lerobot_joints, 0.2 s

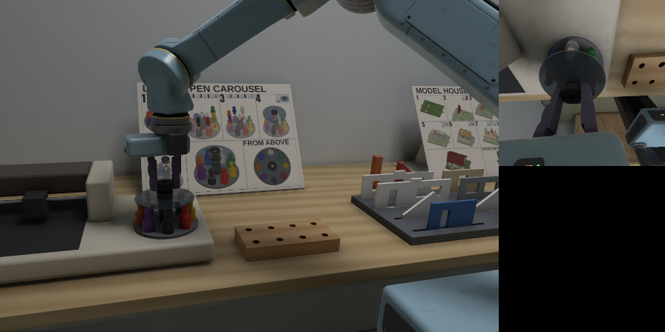R joints -42 48 15 77 -31 67 -148, 448 475 127, -1 0 -100, 16 -99 0, 28. Torso joints 513. Camera -221 527 358, 92 -27 -29, -27 -96 4
{"j1.pos": -42.3, "j2.pos": 48.4, "j3.pos": 15.1, "j4.pos": 76.9, "j5.pos": -31.4, "j6.pos": 66.5, "j7.pos": -147.7, "grip.pos": 38, "t1.pos": 513.3}

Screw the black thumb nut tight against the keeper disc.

{"j1.pos": -46.2, "j2.pos": 47.5, "j3.pos": 8.7, "j4.pos": 77.7, "j5.pos": -25.4, "j6.pos": 65.4, "j7.pos": -127.6, "grip.pos": 0, "t1.pos": 512.7}
